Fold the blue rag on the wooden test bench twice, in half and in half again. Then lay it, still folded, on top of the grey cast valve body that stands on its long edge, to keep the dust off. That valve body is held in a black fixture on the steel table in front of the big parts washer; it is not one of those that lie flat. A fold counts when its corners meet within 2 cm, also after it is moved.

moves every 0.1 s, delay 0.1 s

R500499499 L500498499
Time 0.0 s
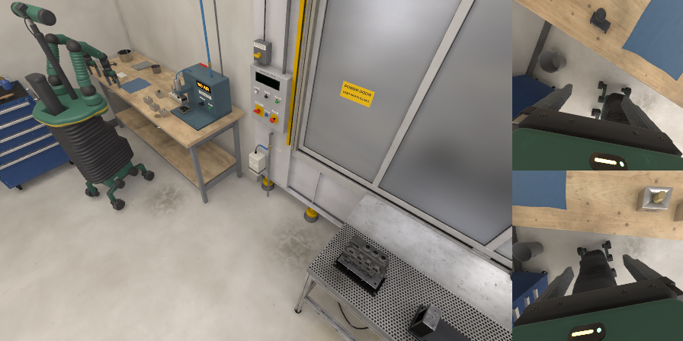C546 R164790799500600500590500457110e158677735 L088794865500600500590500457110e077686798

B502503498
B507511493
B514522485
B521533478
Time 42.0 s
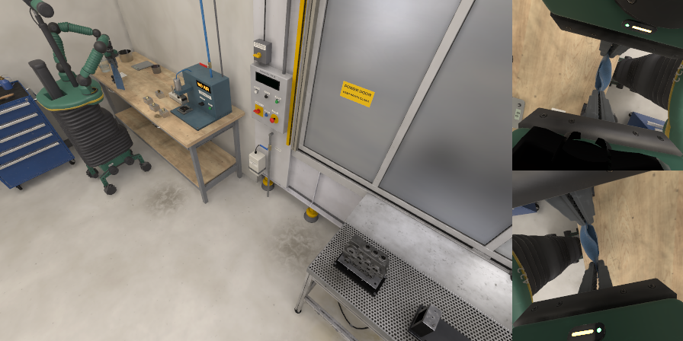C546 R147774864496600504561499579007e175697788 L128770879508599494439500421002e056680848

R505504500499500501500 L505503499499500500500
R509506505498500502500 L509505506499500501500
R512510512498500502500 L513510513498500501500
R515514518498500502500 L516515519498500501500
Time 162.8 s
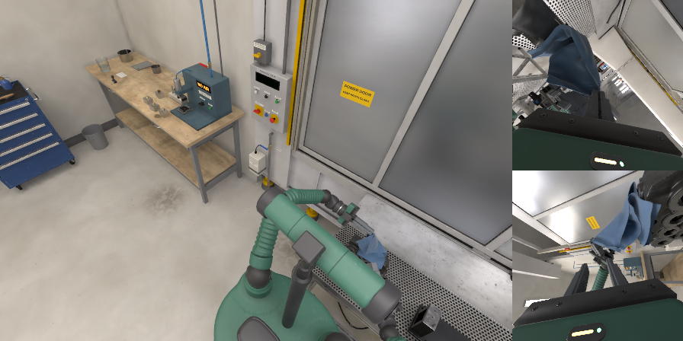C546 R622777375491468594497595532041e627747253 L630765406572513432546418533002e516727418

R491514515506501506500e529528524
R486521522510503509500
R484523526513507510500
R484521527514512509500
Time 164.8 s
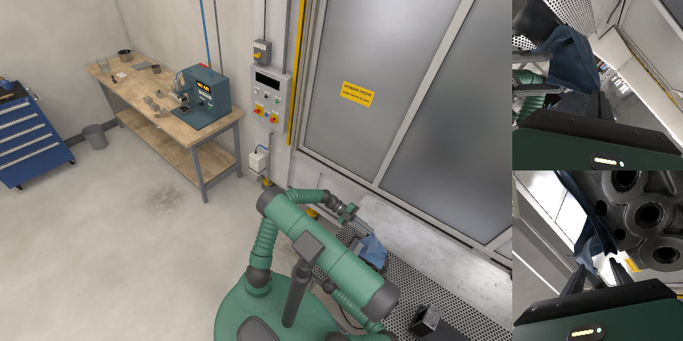C546 R621787407553436556509570571053e633820307 L629765406572513432546418533002e516727418

hold
hold
R500499499
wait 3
R500496497500500500460
R500493496500500500460
R500492496500500500460
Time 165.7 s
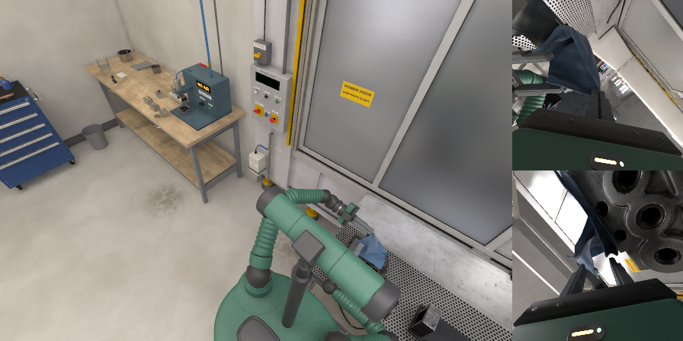C546 R622786406553436556509570571046e633820307 L630765406572513432546418533002e516727418

R499492496501500500468
R499493496
R500494496
R500494496
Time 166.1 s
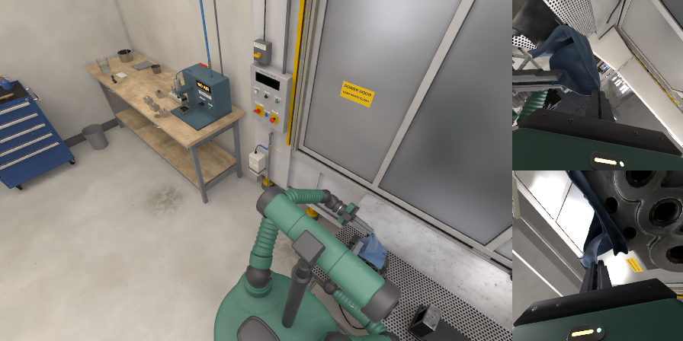C546 R622784405553436556509569571006e634819306 L630765406572513432546418533002e516727418

R499495496
R499496497
R499497498
hold
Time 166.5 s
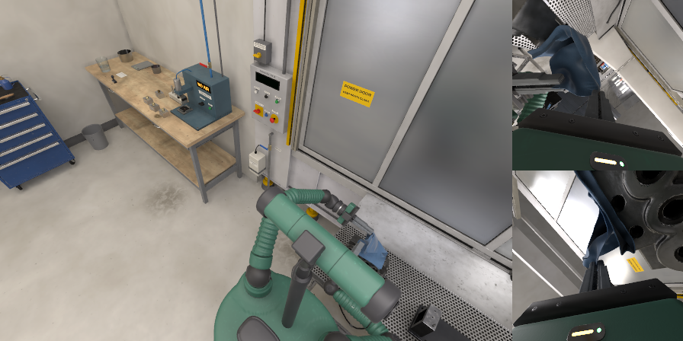C546 R622782404553436556509569571006e634819305 L630765406572513432546418533002e516727418

hold
R498500492498496500500
R497501485497491500500
R499500480496485501500 L498499498
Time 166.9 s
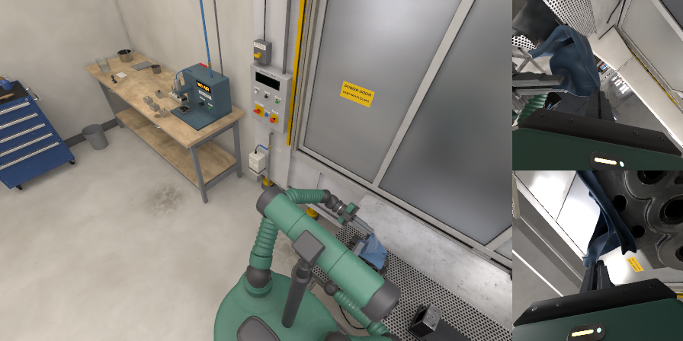C546 R622782403552436557508570571006e635818303 L629765406572512432546418533002e516727418

R502498477494480502500 L498500496
R506495476492476502500 L498501496
R508493477490473502500 L497502495501500499500
R511490479488471502500 L495503494502500498500
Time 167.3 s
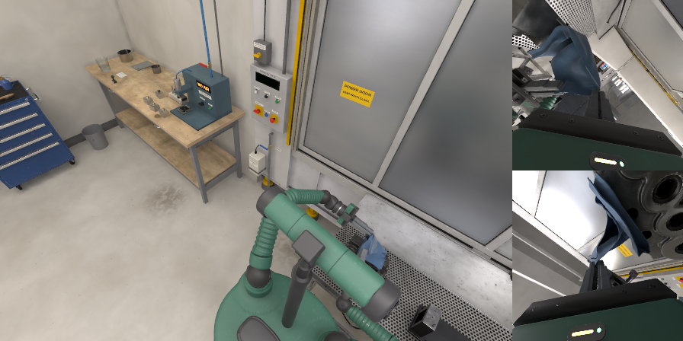C546 R623782394535443574487576564006e642801281 L629766406572512432546418533002e516727418

R512488481486469501500 L494503494502501498500
R515488484484468500500 L494502494502501498500
R517489488483467499500 L494502494
R518488493483466498500 L494502494501500499500
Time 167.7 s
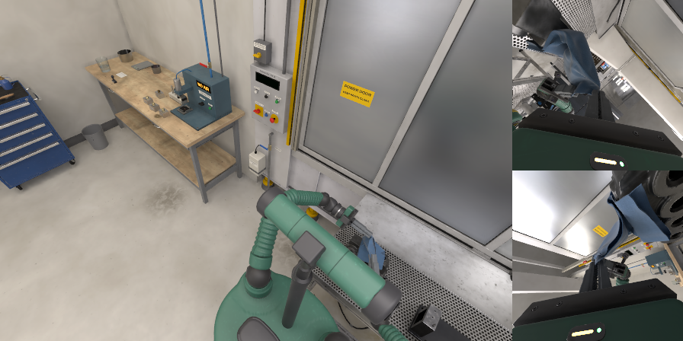C546 R629778386498460592464586536005e636761259 L628768403572512432544415531002e515726418

R517487496484466498500 L494501494502500498500
R515487498484468498500 L494501494502501498500
R512487499484470497500 L494500494502501498500
R509488501485473496500 L494500494
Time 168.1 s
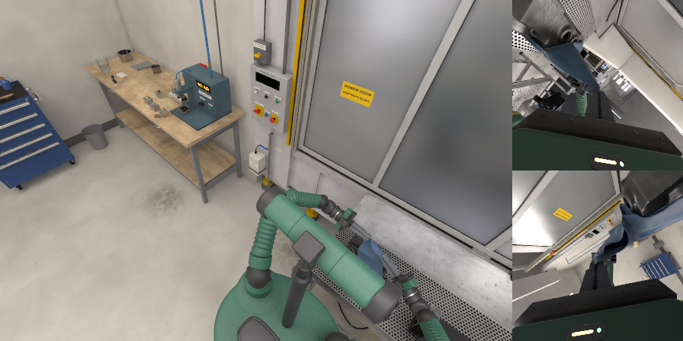C546 R637774383453485587460592495005e632740271 L626769400572512432542414529002e513725417

R507490502488477497500 L495499495501500499500
R504493502491484498500 L495499496501500499500
R501496502494489499500
R498497501
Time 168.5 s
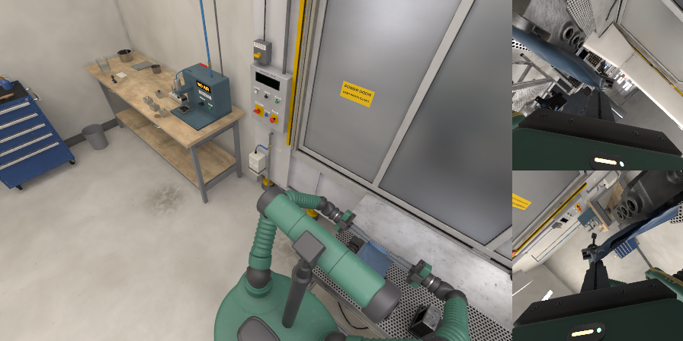C546 R642770383427503569472590466002e636740287 L624769398572513432541413527002e512723416

R497498501500498500500 L498498499
R497498500
hold
R498498500
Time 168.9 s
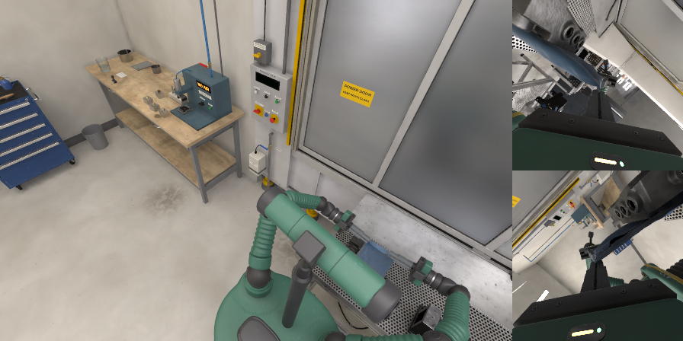C546 R642770384424505565474589462002e637741291 L624769398572513432540413527002e511723416

hold
R498498501
R497498501
hold
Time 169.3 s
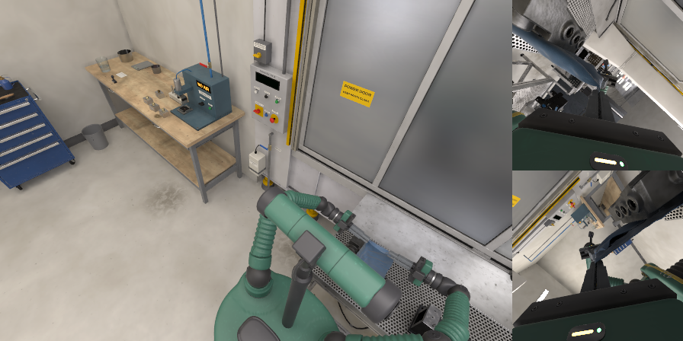C546 R642770384424505565474589463002e638741291 L624769398572513432540413527002e511723416

hold
hold
hold
hold
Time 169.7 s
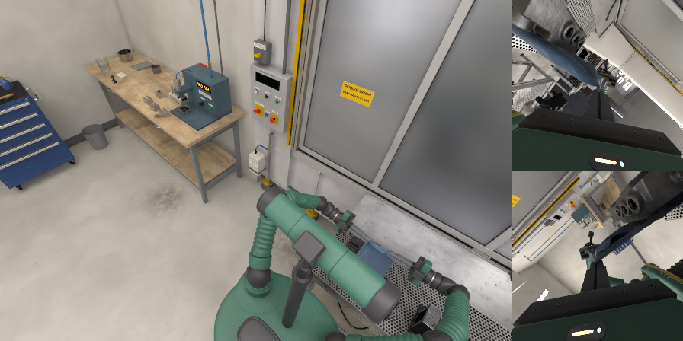C546 R642770384424505565474589463002e637741291 L624769398572513432540413527002e511723416

hold
R497496499497499506500 L497493499498498505500
R495494499495497512500 L496488498495496510500
R493492498494496517500 L496484496493495515500
R492491497493496521500 L496482496492494518500
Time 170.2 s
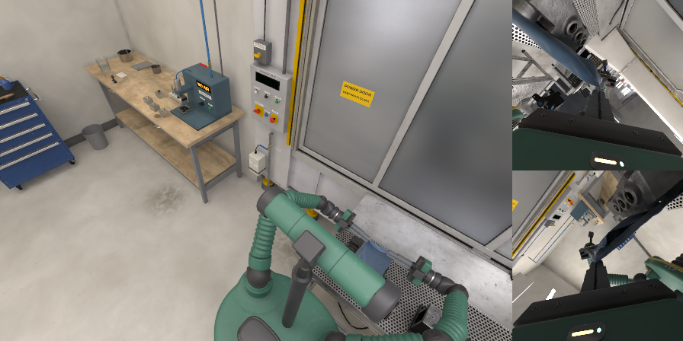C546 R641769384422499562465584457002e638742292 L623767397573517434548418533002e511720413

R491490497492495524500 L495479496491493520500
R491490497491495526500 L494478495490492522500
R490489497490494527500 L494477495489491524500
R490488497490494527500 L495476495489491524500
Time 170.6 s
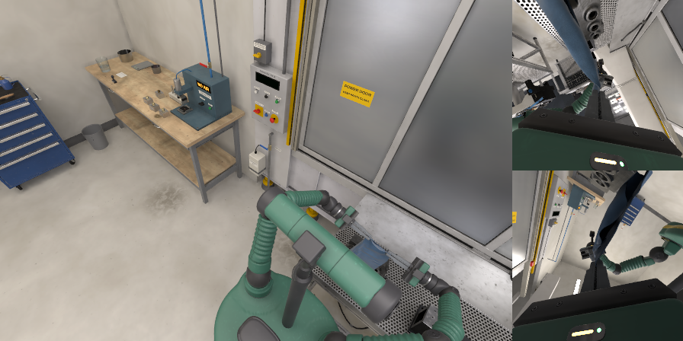C546 R638765383422480558443560444002e640746292 L622758396573530439565442549002e509711401

R490488498491495527500 L495476496489491524500
R491489498491495526500 L495477496489492523500
R491490498491495525500 L494479496490492522500
R492491498492495522500 L495481497491492520500
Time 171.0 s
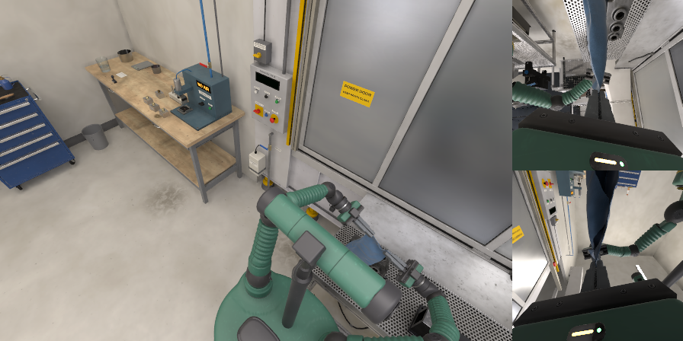C546 R634761381429459557431526433002e641748290 L621749394568545442572475565002e510706391

R493492498493496519500 L496483497492493516500
R494493498494497515500 L496487498493495513500
R496495499497498508500 L497492499496497508500
L498496500498499503500
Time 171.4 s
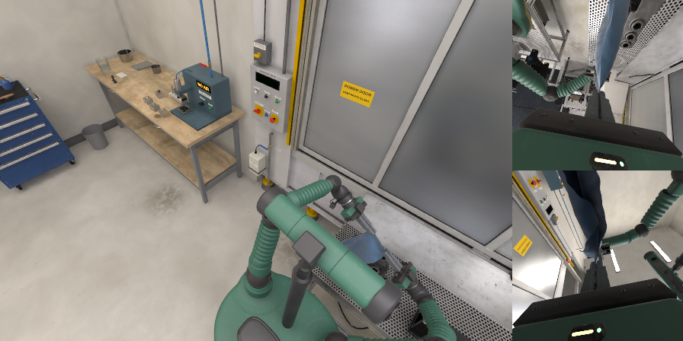C546 R632758381438447558431501427002e640748288 L619743393562553442569499572002e511706389

R498499501500500500500
hold
R498498500
hold
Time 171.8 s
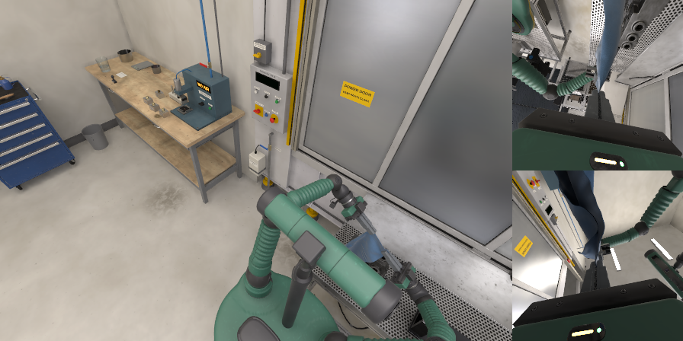C546 R632758381438447558431500427002e640748288 L619743393561553442569500573002e512706389

hold
hold
hold
hold
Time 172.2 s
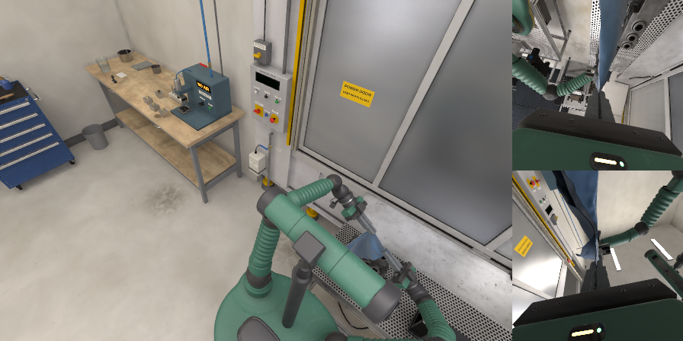C546 R632758381438447558431500427002e640748288 L619743393561553442569500573002e512706389

hold
hold
hold
hold
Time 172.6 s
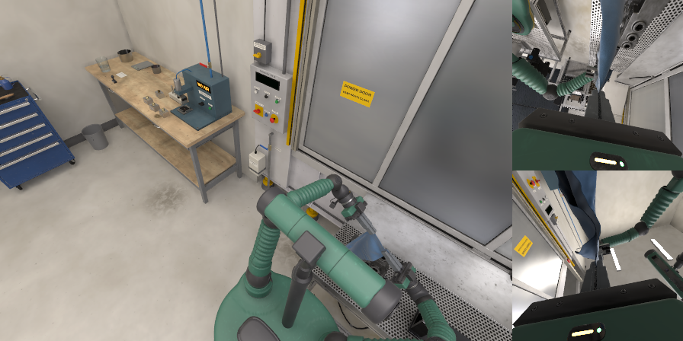C546 R632758381438447558431500427002e640748288 L619743393561553442569500573002e512706389

hold
hold
hold
hold
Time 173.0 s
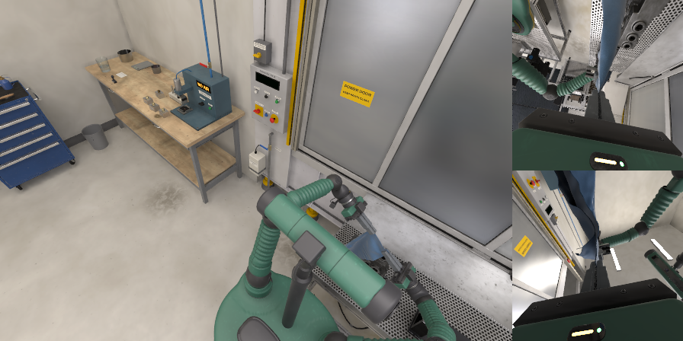C546 R632758381438447558431500427002e640748288 L619743393561553442569500573002e512706389

hold
hold
hold
hold
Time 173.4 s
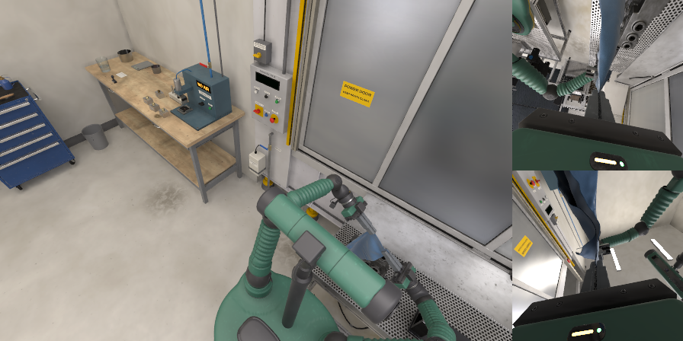C546 R632758381438447558431500427002e640748288 L619743393561553442569500573002e512706389

hold
hold
hold
hold
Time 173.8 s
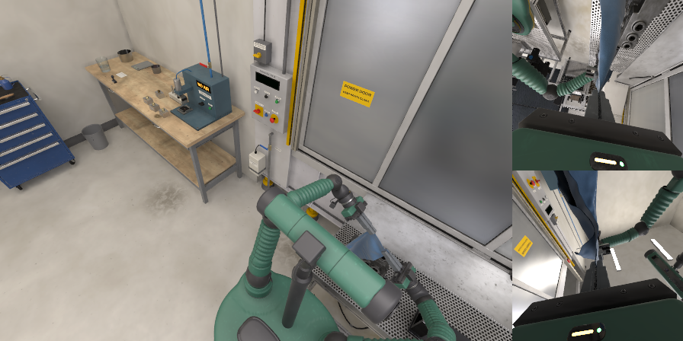C546 R632758381438447558431500427002e640748288 L619743393561553442569500573002e512706389

hold
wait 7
R499494500500499501500 L499492498
R500489500501498502500 L501486496
R501485500502496502500 L503480495501500501500
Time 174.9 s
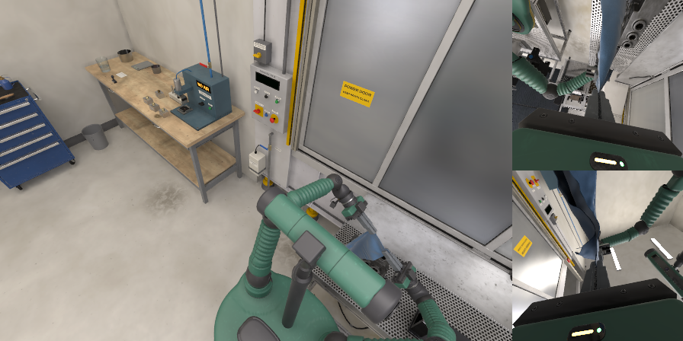C546 R632757381438446558432500427002e640748288 L620741392562553442569500573002e512706389

R502483501503496503500 L503477495
R503481501503496504500 L504475494
R503480501503496504500 L504474494500500500500
R501480500503495504500e503506505 L504475494
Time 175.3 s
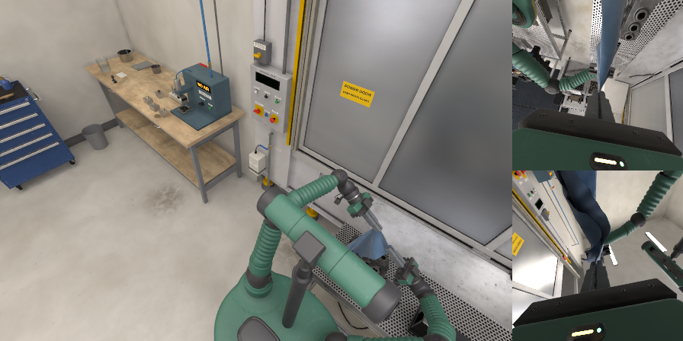C546 R634750381438441552436500423002e641748290 L622732390561555442569500573002e514706389

R501481500503495504500e504510501 L504476495501500500500
R502484501503496503500e503509500 L503479495
R502487500502498502500 L502483495500500500500
R500492500 L500490497
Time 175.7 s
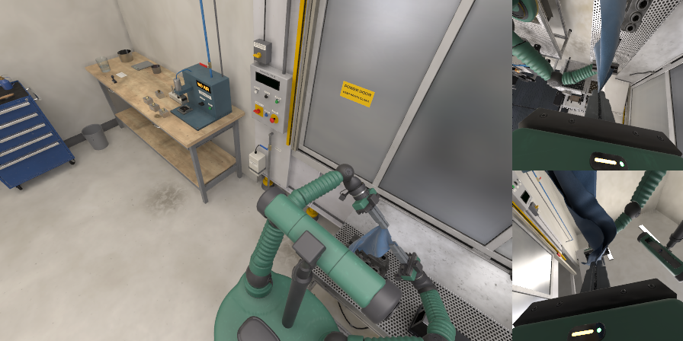C546 R635743382437436545442500419002e642751291 L625723388560556443569500573002e517708390

hold
L498498501
R498499500500499500500
hold
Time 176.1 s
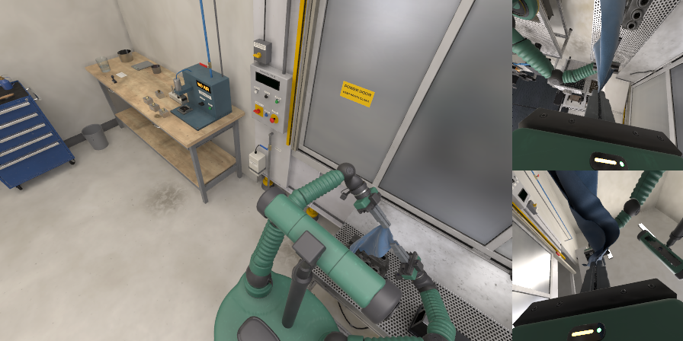C546 R636742382438436545442500419002e642751291 L625722387560556443569500573002e519708390

hold
hold
hold
hold
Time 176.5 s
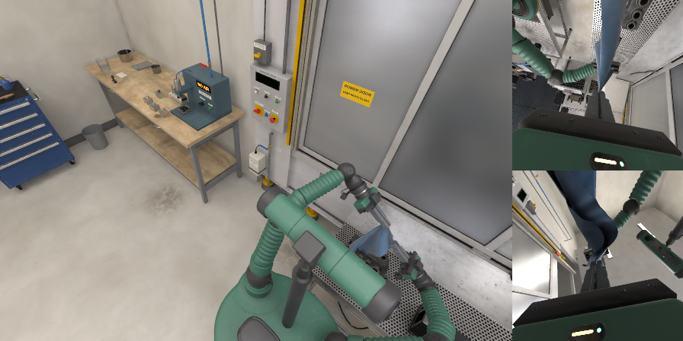C546 R636742382438436544442500418002e642751291 L625722388560556443569500573002e519708390

hold
hold
hold
hold
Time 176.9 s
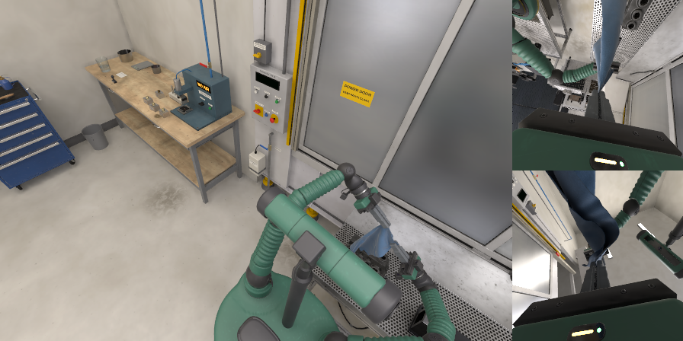C546 R636742382438436544442500418002e642751291 L625722388560556443569500573002e519708390

hold
R498499500500500500540
R499500499500500500540
R502503497500500500540
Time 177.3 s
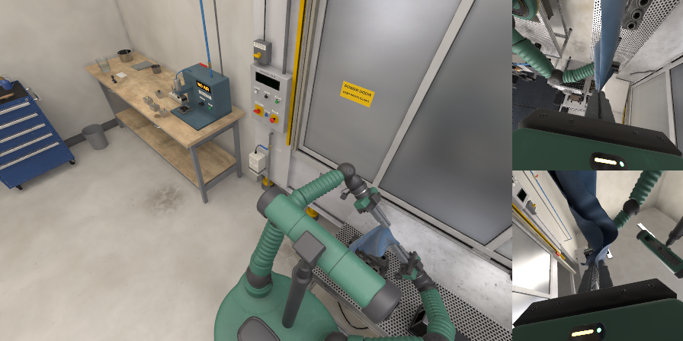C546 R636743382438436544442500418016e642751291 L625722388560556443569500573002e519708390

R505507495500500500540e504513496
R508512493501499500540e507523496
R512516492501498501528e507525500
R513516493501498502500e507527502
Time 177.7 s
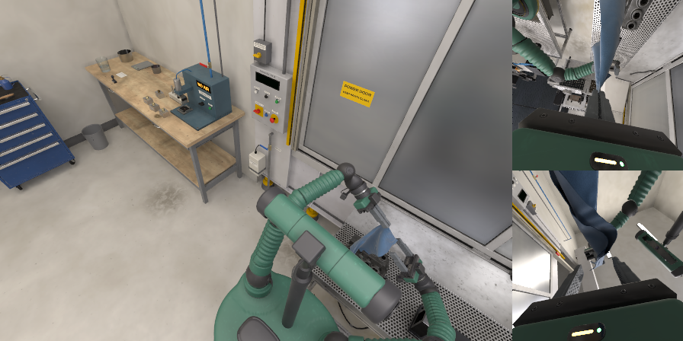C546 R639747379437435543443500418074e643756290 L625722387560556443569500573002e519708390

R511514495501498502500e506527502
R508510496e504520502
R505506498e503513504
R502502499
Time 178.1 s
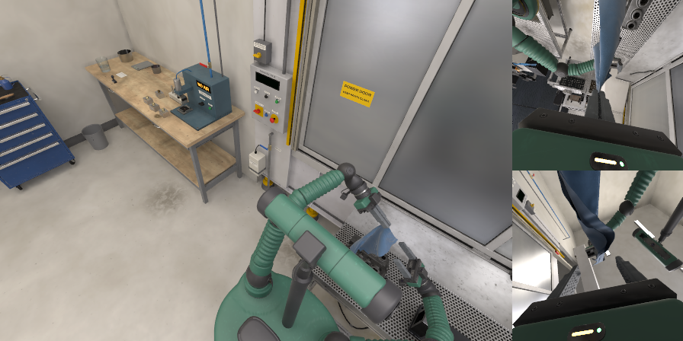C546 R644753377438433541445500417080e646766290 L625722388560556443569500573002e519708390

hold
hold
hold
hold
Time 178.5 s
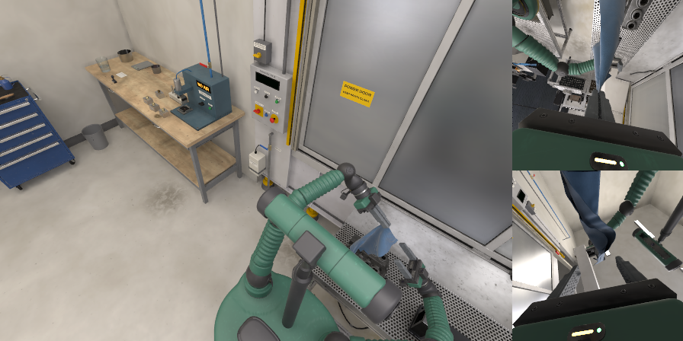C546 R645754377438433541445500417080e646767290 L625722388560556443569500573002e519708390

hold
hold
R497497502488486506474e501504504
R495495504476472511500e501503509
R495494504471466514500e501502512
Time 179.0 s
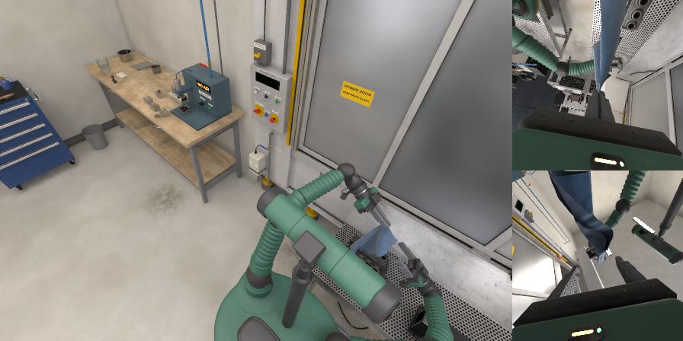C546 R645753378436434540457487411072e646767291 L625722387560556443569500573002e519708390

R495494504470466514500e501503513
R495495504470466514500e501508513
R495495504470466514500e501511514
R495494504470466514500
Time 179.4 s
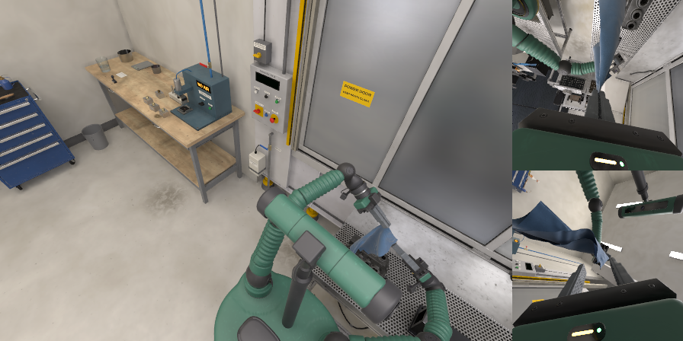C546 R643752379429438534509444418054e646769296 L625722388560556443569500573002e519708390

R495494504470466514500
R495494505470466514500
R494493505472469513500
R489490505482480508500
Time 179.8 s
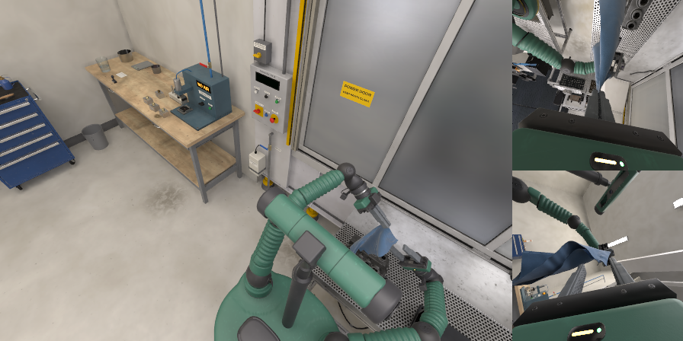C546 R642750381426437526553423464054e646769304 L625722388560556443569500573002e519708390

R484486505
R483486504
R486488503500500500500
R490491503
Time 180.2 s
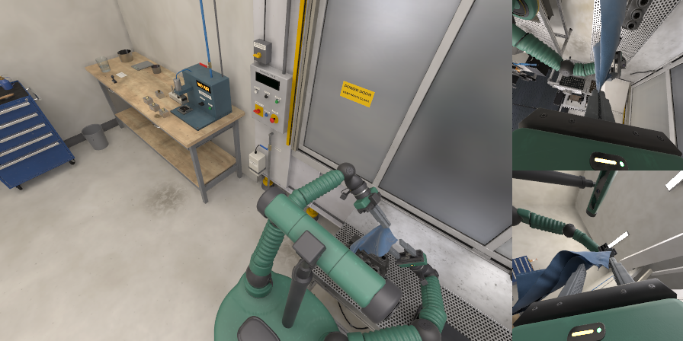C546 R636745383426437524560423479054e645765305 L625722387560556443569500572002e519708390

R492493503
R495495502
hold
hold
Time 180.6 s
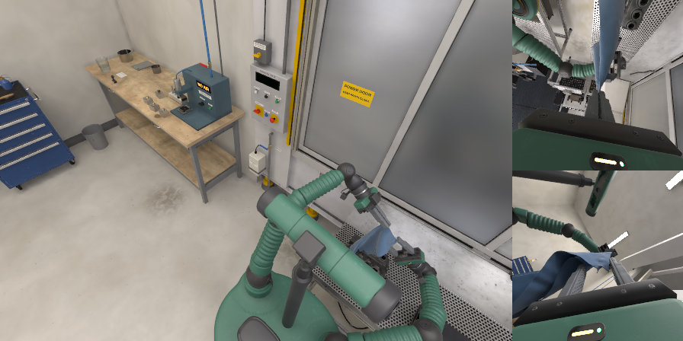C546 R634743384426437524560423480054e645763304 L625722388560556443569500573002e519708390

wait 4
R497495503500500500490
R497492505
R497493504
hold
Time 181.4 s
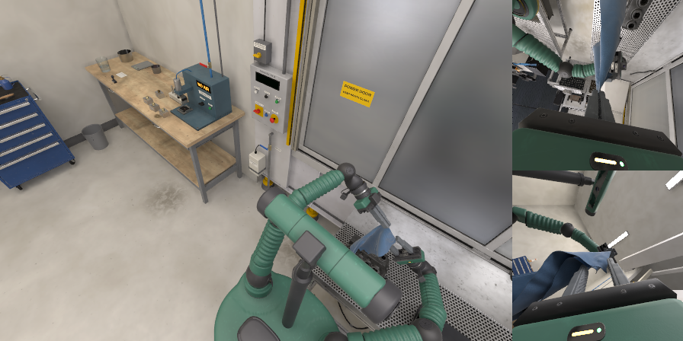C546 R634742385426437524560423480044e644762305 L625722387560556443569500573002e519708390

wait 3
R498498500
hold
hold
R498497498500500500460
R499496496500500500460
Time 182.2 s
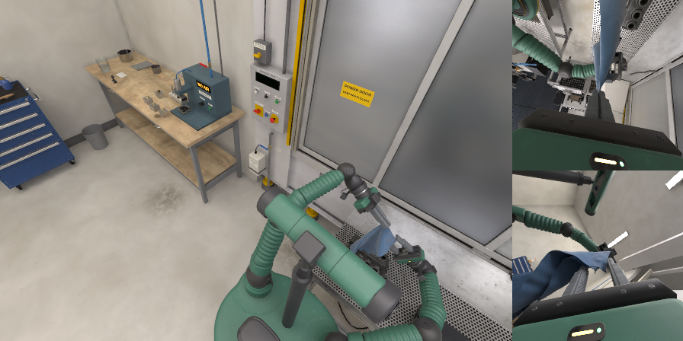C546 R634741386426437524560423480044e644762305 L625722388560556443569500573002e519708390

R499496495500500500460
R499496495500500500490
R499496497500500499493
R499496499500500499492
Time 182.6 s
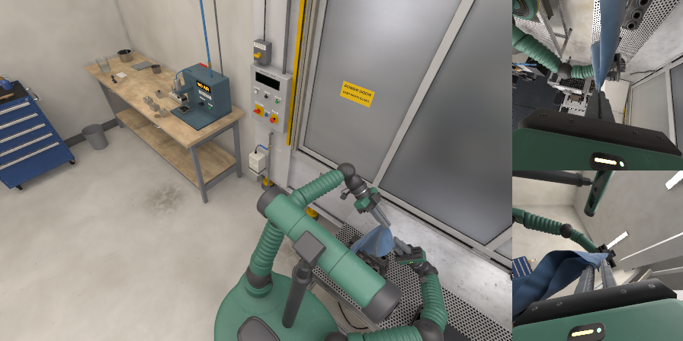C546 R634740384427436524560423480019e644761304 L625722387560556443569500573002e519708390

R499497500500500500492
hold
R499498499500500500495
R499497499
